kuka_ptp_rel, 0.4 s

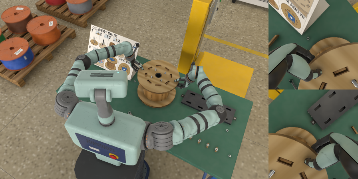R joints 63 63 -61 84 -102 84 -77, 532 -222 186, 11 86 -50, -6 -50 -87, 13, tips 13 27 104, 18 52 105, 4 53 105. L joints 79 34 -73 63 129 -83 146, 563 28 186, -11 -86 -50, -7 -49 87, 13, tips 13 -26 104, 18 -52 105, 3 -52 105. Torso joints 346. Base. Camera -332 -259 1289, 54 21 -82, 34 -94 -1

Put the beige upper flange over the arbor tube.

R: PTP_REL {A1 -0.07, A2 -0.26, A3 -0.12, A4 -0.56, A5 0.05, A6 -0.11, A7 -0.36}
R: GRIP(10.5)
R: SET_thumb({thumb_x -0.9, thumb_y -10.6, thumb_z 3.2})
R: SET_index({index_x 0.0, index_y 7.5, index_z 2.5})
R: SET_middle({middle_x 0.3, middle_y 4.7, middle_z 1.9})
L: PTP_REL {A1 -0.17, A2 -0.26, A3 0.01, A4 -0.47, A5 -0.08, A6 0.05, A7 -0.32}
L: GRIP(10.4)
L: SET_thumb({thumb_x -1.2, thumb_y 10.6, thumb_z 3.3})
L: SET_index({index_x 0.8, index_y -8.2, index_z 2.6})
L: SET_middle({middle_x -0.2, middle_y -4.5, middle_z 1.9})
